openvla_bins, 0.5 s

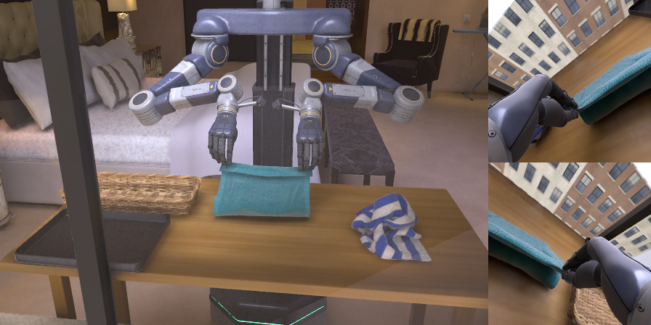R -47 -7 1331, -1 98 20, -14 19 -97, 0, tips 15 40 125, 19 54 126, 3 50 126, -13 47 122, -28 49 109. L 172 10 1304, -1 98 20, 14 -20 97, 0, tips 16 -37 126, 22 -52 126, 5 -52 126, -13 -47 121, -27 -49 110. Base. Camera 617, -1 -93 -36

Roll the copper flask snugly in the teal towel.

133 164 173 117 127 130 0 128 128 128 128 128 128 128 128 128 128 128 128 128 128 128 131 162 169 116 127 131 0 128 128 128 128 128 128 128 128 128 128 128 128 128 128 128 128 128 128
